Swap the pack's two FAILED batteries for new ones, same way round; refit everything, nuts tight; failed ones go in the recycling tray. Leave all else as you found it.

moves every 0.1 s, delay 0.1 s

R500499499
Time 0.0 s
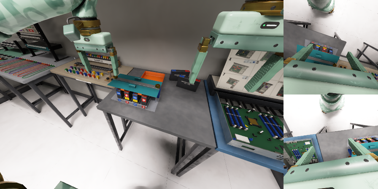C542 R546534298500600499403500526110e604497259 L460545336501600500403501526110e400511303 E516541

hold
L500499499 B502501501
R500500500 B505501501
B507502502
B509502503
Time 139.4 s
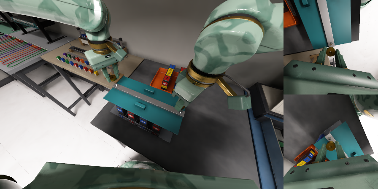C553 R534572293500600500423500436029e605508285 L468571327500600500422501438028e407498294 E504553

R504504496 L503504496
R506509493 L506508493
R506511494 L507510493
R504510496 L505510495
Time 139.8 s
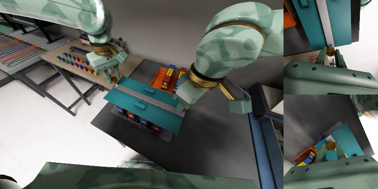C553 R535574292500600500423500436029e607509284 L469573326500600500422500438028e408498294 E504553

R502510497499500500500 L502510497
R500509499e500500501 L500509499
R500505500e499499501 L500506499e499506503
hold
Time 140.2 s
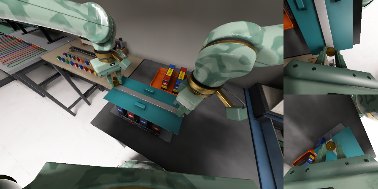C553 R536579291500600500423500436029e607511285 L471578325500600500422500438028e409501296 E504553

L500502499500500500500
hold
R500502500500503500500 L500502499500503500500
R500502500500522500500 L500502500500520500500
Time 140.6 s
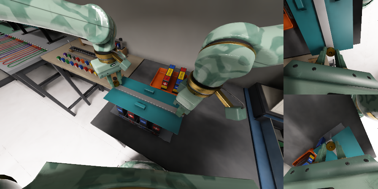C553 R536579291500600500423500436028e607511285 L471578325500600501421500438027e409501296 E504553

R500502500500543500500 L500502500500539500500
R500502500500553500500 L500502500500549500500
R500502500500555500500 L500501500499551500500
R501502500500556500500 L501501501499551500500
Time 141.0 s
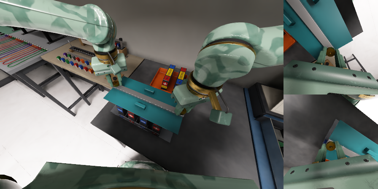C553 R536579291500600500402500482028e608512285 L471578325500600501402500481027e407505298 E504553

R501502500500555500500 L501501501500551500500
R501502500500556500500 L502501501500552500500
R501502500500556500500 L502501501500551500500
R501502500500556500500 L502501501500551500500
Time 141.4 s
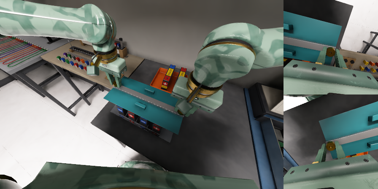C553 R536579291500600500419500559028e608515286 L470578325500600500415500553027e404513300 E504553

R502502500500556500500 L503501501500552500500
R502502500500555500500 L503501500500551500500
R502502499500555500500 L503500500501551500500
R502502499500556500500 L503500500501551500500
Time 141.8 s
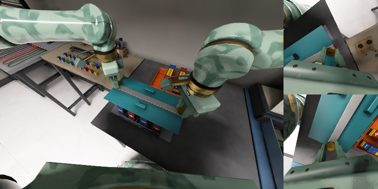C553 R536579291500600500487500599028e609519287 L470578325500600500474500597027e403520301 E504553

R502502499500556500500 L504500499500551500500
R502502499500556500500 L504500499500552500500
R502502498500555500500 L504500499500552500500
R502502498500556500500 L503500499500551499500
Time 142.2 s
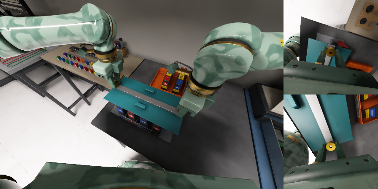C553 R536579291500600500563500577028e609523288 L470578325499600500547500588027e403527302 E504553

R502502498500556500500 L503500498500551499500
R501502498500555500500e500510502 L503500498500551500500
R501502498500556500500 L503500498500552500500
R501502498500556500500 L502500498500552500500e503522502
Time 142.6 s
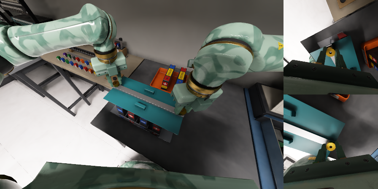C553 R536579291500600500600500508028e608527289 L470579325499600500594501533027e403534303 E504553

R501502498500556500500 L502499498500552500500
R501502498500555500500 L501499498500551500500
R501502498500555500500 L501499498500551500500
R500502498500556500500 L500499499500552500500
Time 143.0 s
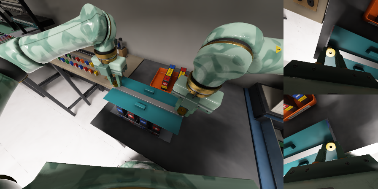C553 R536579291500600500574500433028e608532290 L470579325500600501591500460027e404542304 E504553

R500502498500556501500 L500499499500552500500e503509500
R500502498500556501500 L500499499501551501500e500501500
R500502499500552500500 L499499499501547501500e499498500
R500501499500532500500 L499499500501529501500
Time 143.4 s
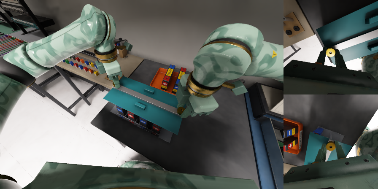C553 R536579291500600500501500400028e607538291 L471579325500600500538500407027e405546304 E504553

R500501499500513500500 L499499500501511501500
hold
hold
R500502499500478500510 L499499500501480501512
